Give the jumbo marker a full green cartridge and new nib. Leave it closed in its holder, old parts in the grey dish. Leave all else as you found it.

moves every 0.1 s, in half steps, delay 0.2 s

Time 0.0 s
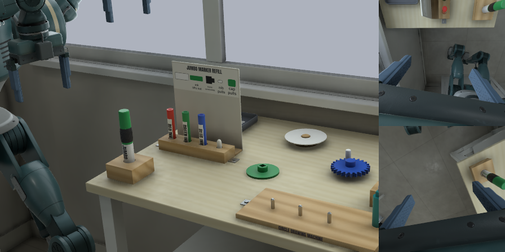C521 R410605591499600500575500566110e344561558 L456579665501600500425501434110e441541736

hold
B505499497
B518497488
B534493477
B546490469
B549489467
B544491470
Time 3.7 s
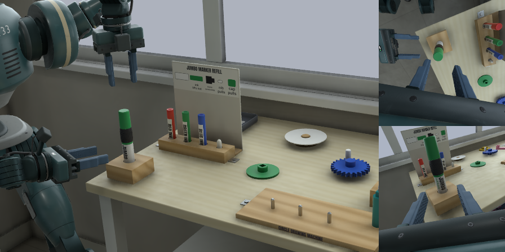C521 R437646597585508552552500415056e319640546 L453609608500600500598500518042e477554680

L495512494498542499500
hold
L500500500
hold
R503500502 L500502500
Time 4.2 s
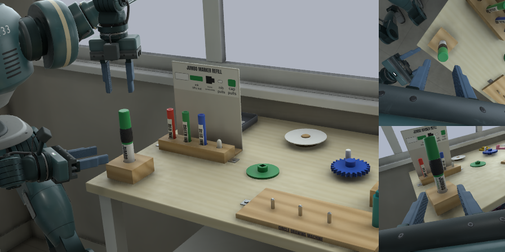C521 R437646597585509552552500415056e319640546 L452612606501600500599499485042e478554677

R516504512 L502518501
R532508524 L504538501
R545512534 L504554501
R551512538 L504564501
R554510535 L502566501
R552508531 L502566501
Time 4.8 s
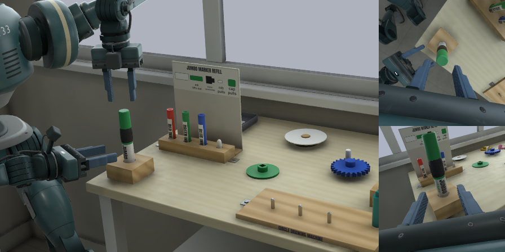C521 R445648603585508552552500415056e329640549 L453620607501600500599499485042e479557677

R542504524 L500564500e510524487
R533504520 L500564500
R519504512 L501554498
L500542500
L498524499e502498494
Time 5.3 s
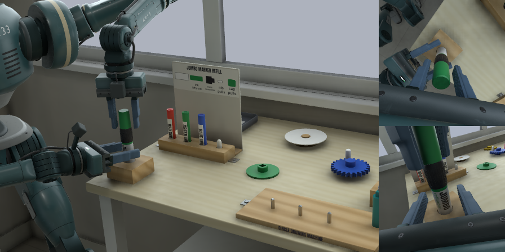C521 R456649610585509552552500415056e339641553 L453639607500600500599500485042e481563673

Le500494497
hold
R500500500500500500460 L500498500500500500460
R500500500500500500460 L500498500502500501460
R500500500500500500460 L500500500500500500460
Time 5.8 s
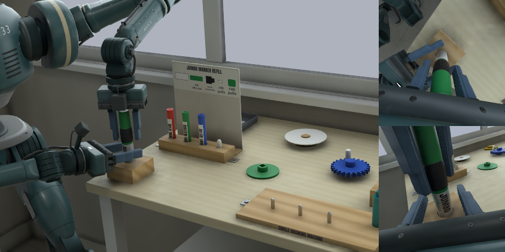C521 R456649610585509552552500415056e340640553 L453642607501600500599499485042e481562672

R500500500500500500460 L500500500500500500467
R500500500500500500463
hold
hold
hold
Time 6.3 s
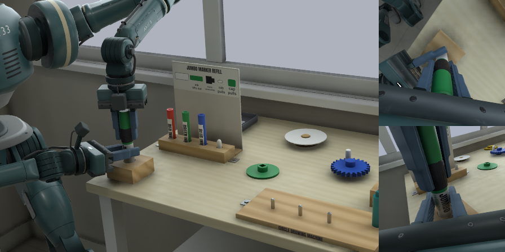C521 R456649610585509552552500415026e340640553 L453642607500600500599500485029e481562672

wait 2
L501500498500450500500
L501500498500402500500
L500500500502380501500
L500500500502380501500e498496499
L500500500500380500500
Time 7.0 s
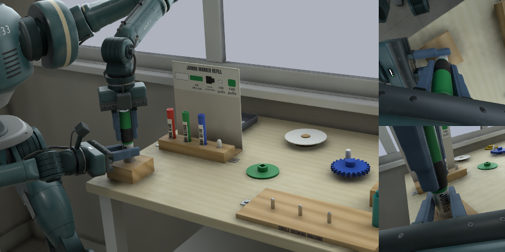C521 R456649610585509552552500415026e340640553 L453642607500600500592500540029e481561671

L500500500500378500500
L501500498502378501500
L501500498502378501500e498494499
L501500498502380501500
L500502500502380501500
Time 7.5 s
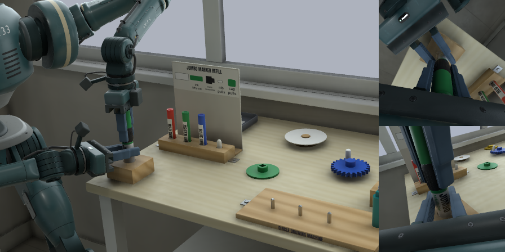C521 R456649610585509552552500415026e340640553 L453642607500600500496500600029e480559671

L500502500502380501500
L500502500502380501500e497492498
L500502500502378501500
L500502500502378501500
L500502500502378501500e497490498
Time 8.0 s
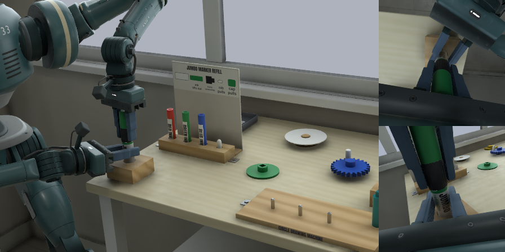C521 R456649610585509552552500415026e340640553 L453642607500600500415500552029e479556670

L500502500502380501500
L500502500502378501500
L500502500502378501500
L500502500502378501500e494488495
L500502500502378501500
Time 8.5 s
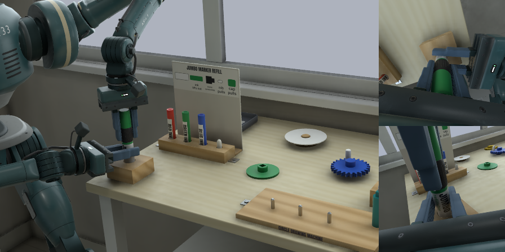C521 R456649610585508552552500415026e339641554 L453641607500600500415500447029e477552669

L500502500502380501500
L498502499502378501500
L498502499502378501500e490482490
L498502499502380501500
L498502499500380500500
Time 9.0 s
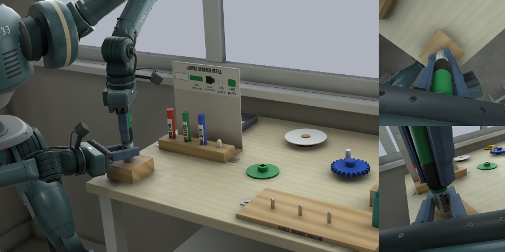C521 R456649610585508552552500415026e339641553 L453641607500600500509500400029e475547667

L498502499500386500500
L498502499500430500500
L498502499500472500500
hold
hold
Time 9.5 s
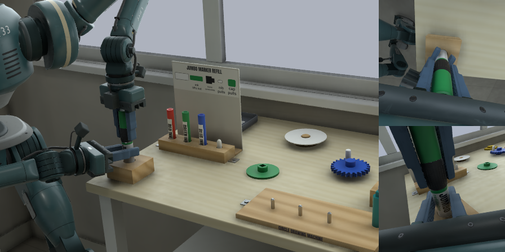C521 R456649610585508552552500415026e339641554 L453641607501600500575499434029e471542665

L500500500500500500500
hold
hold
hold
L500500500500500500500
hold
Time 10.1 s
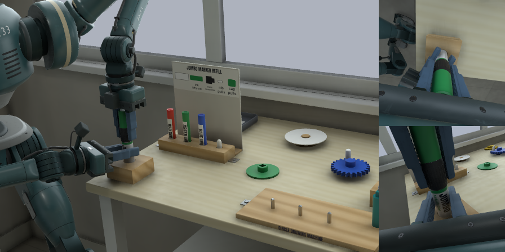C521 R456649610585508552552500415026e339641553 L453641607501600500576499434029e471542665

hold
hold
R500500500 L500500500500500500510
hold
hold
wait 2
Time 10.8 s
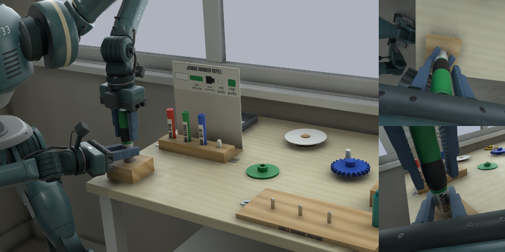C521 R456649610585509552552500415026e340640553 L453641607501600500576499434039e471542665

L500502500500532500500e517526510
L498502499500580500500
L500502500499612502500e522538517
L500500500500622500500
L502500501498622499500
L500500500498622499500
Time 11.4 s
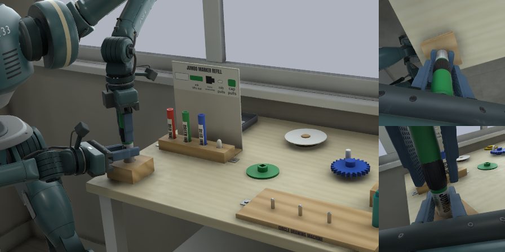C521 R456649610585509552552500415026e340640553 L453641607500600500505500400039e476549668

L500500500499622502500
L500500500500620500500
L500500500498622499500
L500500500498624499500
L500500500500622500500
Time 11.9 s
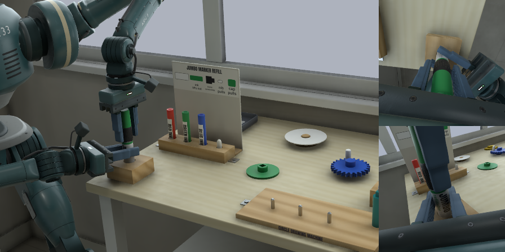C521 R456649610585509552552500415026e340640553 L453641607500600500419500442039e478553670

L500500500500620500500
L500500500498620499500
L500500500497622500500
L500500500500622500500
L500500500500622500500
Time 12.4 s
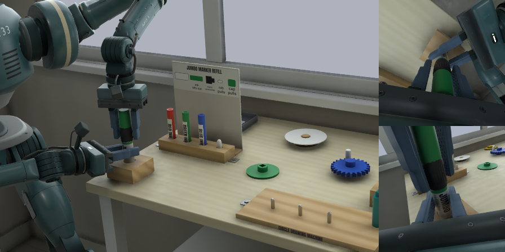C521 R456649610585509552552500415026e340640553 L453641607500600500411500546039e479556671

L500500500498622499500e506516505
L502500501497622500500
L502500501498620499500
L500500500498622499500
L500500500500592500500
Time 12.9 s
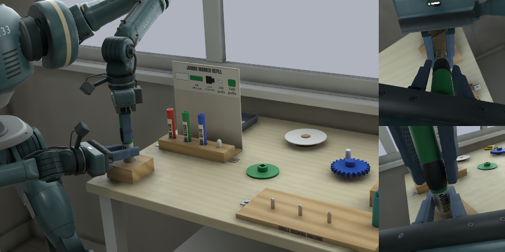C521 R456649610585509552552500415026e340640553 L453641607500600500502500600039e480559672

L500500500500544500461
hold
hold
L500500500500500500500
hold
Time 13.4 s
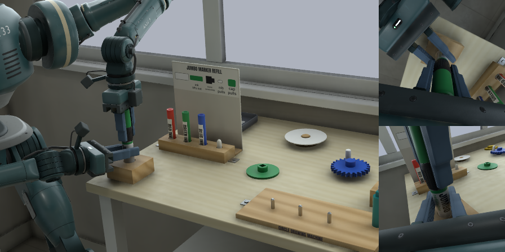C521 R456649610585509552552500415026e340640553 L453641607500600500542500591028e480559672

L500500500500472500500
L500500500500428500500e500500500
L500500500502396501500
L500500500502388501500
L500500500502388501500
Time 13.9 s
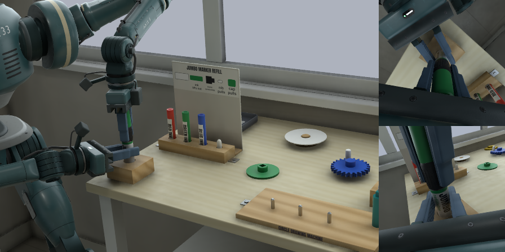C521 R456649610585509552552500415026e339640553 L453641607500600500499500600028e480559672

L500500500501388498500e498494499
L500500500503388500500
L500500500502386501500
L500500500500388500500
L500500500503388500500
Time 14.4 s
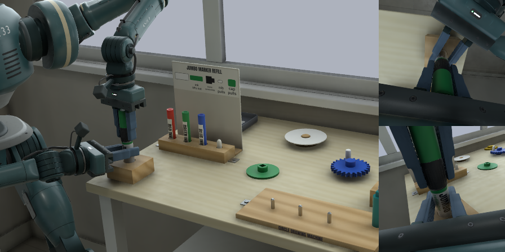C521 R456649610585508552552500415026e339641553 L453641607500600500414500552028e479557671

L500500500503388500500e495488494
L500500500503386500500
L500500500502386501500
L500500500502386501500
L500500500502388501500
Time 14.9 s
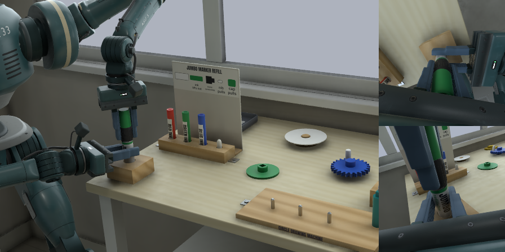C521 R456649610585508552552501415026e340641553 L453641607500600500411500453028e478553670

L500500500503388500500e494486491
L500500500503386500500
L500502500502386501500
L500500500502386501500
L500500500503388502500
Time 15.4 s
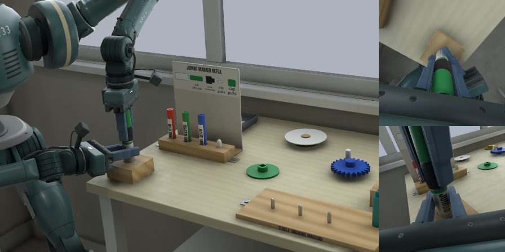C521 R456649610585509552552501415026e340640553 L453641607501600499494499400028e475548668

L500502500503388502500
L500502500502388501500
L499502502502414501500
L499502502502458501500
hold
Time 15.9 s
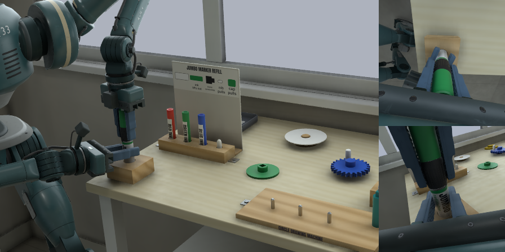C521 R456649610585509552552500415026e340640553 L453641607501600500580499440028e471542665

hold
L500502500502502501510
hold
hold
hold
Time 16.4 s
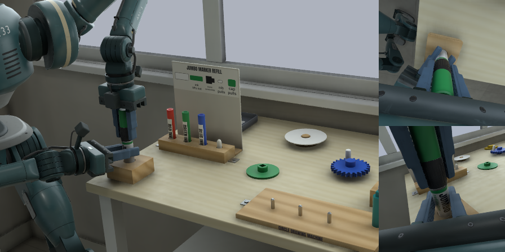C521 R456649610585509552552500415026e340640553 L453641607501600500580500440038e471542664

L500498500499510502500
L500500500499550502500
L500500500498590499500
L500500500498610499500
L500500500500612500500
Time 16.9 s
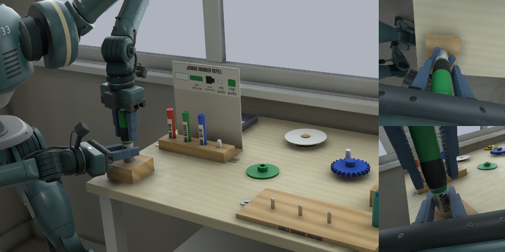C521 R456649610585509552552500415026e340640553 L453641607500600500556500417038e473544666

L500500500500612500500
L500500500498612499500
L500500500497612500500e513526512
L500500500500614500500
L502500501500612500500
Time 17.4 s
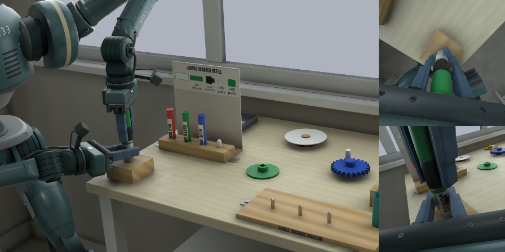C521 R456649610585509552552500415026e340640553 L453641607500600500458500409038e476550669

L500500500498612499500
L500500500497612500500
L500500500498614499500
L500500500498614499500e506518505
L500500500500614500500
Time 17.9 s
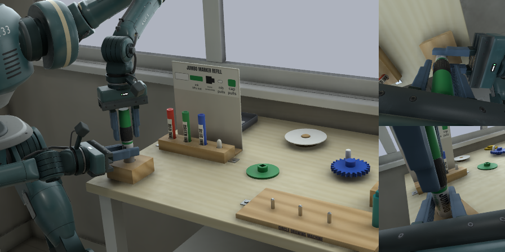C521 R456649610585509552552500415026e340640553 L453641607500600500400500499038e478554670

L502500501500612500500
L500500500498612499500
L500500500498614499500
L500500500498612499500
L500500500498612499500e506514505
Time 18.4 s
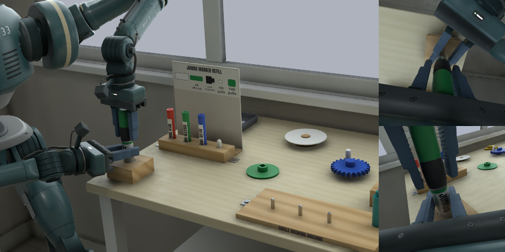C521 R456649610585509552552500415026e340640553 L453641607500600500447500585038e479557671

L500500500500614500500
L500500500500614500500
L500500500498600499500
L500500500498562499500
L500500500500524500462
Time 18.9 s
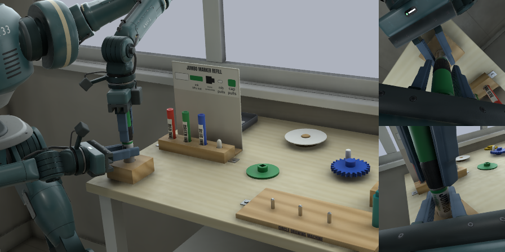C521 R456649610585509552552500415026e340640553 L453641607500600500538500592038e480559672

hold
hold
hold
L500500500500488500500
L500500500500450500500e500502503
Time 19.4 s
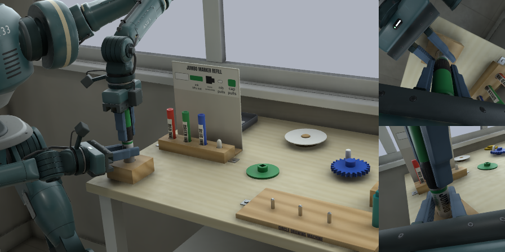C521 R456649610585509552552500415026e340640553 L453641607500600500542500591029e480559672

L500500500502410501500
L500500500502390501500
L500500500502386501500e497492498
L500500500501386498500
L500500500503386500500
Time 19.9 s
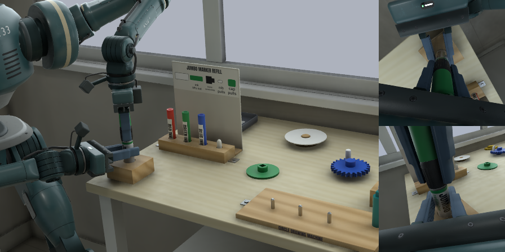C521 R456649610585509552552500415026e340640553 L453641607500600500470500595029e480558672

L500500500502386501500e497490498
L500500500502388501500
L500500500503388500500
L500500500503386500500e495488494
L500500500502388501500
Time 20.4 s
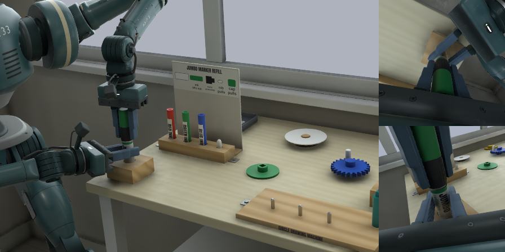C521 R456649610585508552552501415026e339641553 L453641607500600500403500523029e479555671

L500500500502388501500
L500500500502386501500
L500500500502388501500e493486492
L500500500502388501500
L500500500503388502500
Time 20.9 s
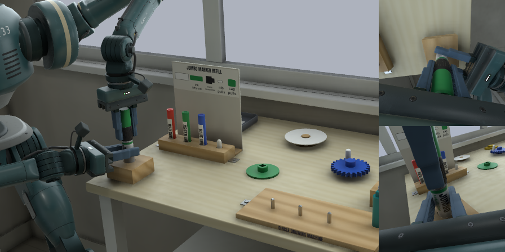C521 R456649610585509552552501415026e340640553 L453641607500600499437500422029e477552670

L500500500503388502500e492486491
L500500500502386501500
L500500500502386501500
L500500500502388501500
L500500500503388502500
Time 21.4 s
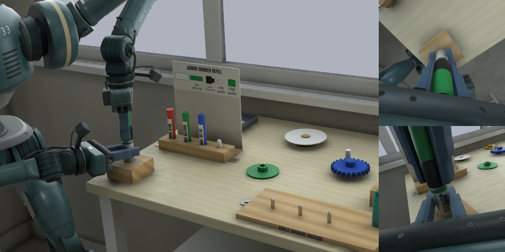C521 R456649610585509552552501415026e340640553 L453641607501600499524499403029e474546668

L500500500502398501500e490484490
L499500502502438501500
hold
hold
L500502500502500501510
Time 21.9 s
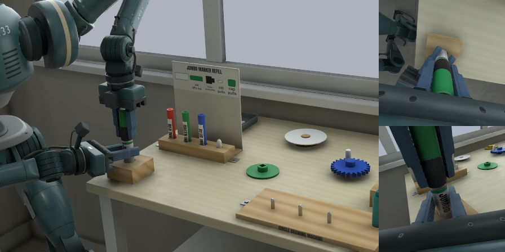C521 R456649610585509552552500415026e340640553 L453641607501600500580499440029e472543666

hold
L498500499
hold
hold
L500500500499528502500
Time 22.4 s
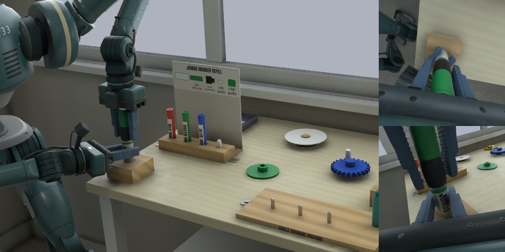C521 R456649610585509552552500415026e340640553 L453641607500600500580500440039e472543665

L502500501497572500500
L502500501498602499500
L500500500498612499500
L500500500500614500500
L500500500500614500500
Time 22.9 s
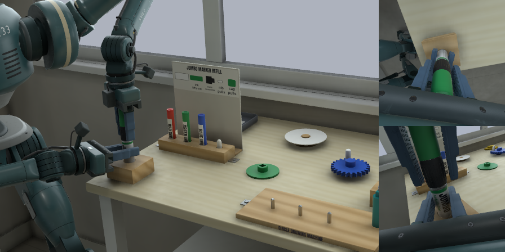C521 R456649610585509552552500415026e340640553 L453641607500600500519500402039e474547668

L500500500498614499500
L500500500498612499500
L502500501500612500500
L500500500500610500500
L500500500497612500500e508522509
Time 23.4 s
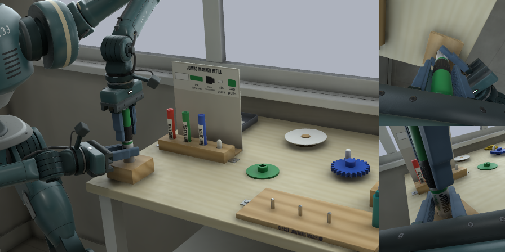C521 R456649610585509552552500415026e340640553 L453641607500600500433500426039e477551669

L500500500498614499500
L500500500498612499500
L500500500500612500500
L500500500500614500500
L501500498498612499500e506516505
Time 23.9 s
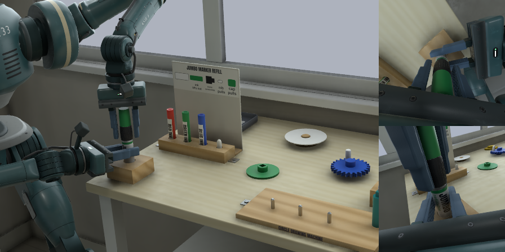C521 R456649610585509552552500415026e340640553 L453641607500600500402500519039e479555671

L500500500498614499500
L502500501500614500500
L500498500500614500500
L500500500498612499500
L500500500498612499500e506514505
